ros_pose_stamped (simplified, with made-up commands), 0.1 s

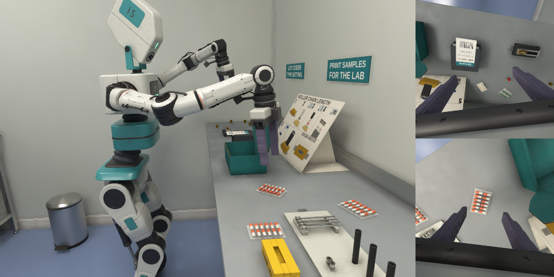R 587 -454 117, 11 1 -99, 56 82 8, 82. L 518 138 263, 22 11 -97, -31 95 4, 128. Base. Camera 392 -1256 389, 0 97 -24, 100 -1 -4
right_pose: {position: {x: 0.5871, y: -0.4538, z: 0.1172}, orientation: {x: 0.296, y: 0.954, z: 0.023, w: 0.052}}
right_gripper: {position: 0.0818}
left_pose: {position: {x: 0.5176, y: 0.1384, z: 0.2626}, orientation: {x: -0.154, y: 0.980, z: 0.037, w: 0.117}}
left_gripper: {position: 0.1280}
base: {forward: 0.0000, left: 0.0000, turn_left: 0.000}

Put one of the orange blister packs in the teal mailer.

right_pose: {position: {x: 0.5910, y: -0.4628, z: 0.0769}, orientation: {x: 0.343, y: 0.939, z: 0.000, w: 0.007}}
left_pose: {position: {x: 0.5176, y: 0.1386, z: 0.2625}, orientation: {x: -0.154, y: 0.980, z: 0.037, w: 0.117}}
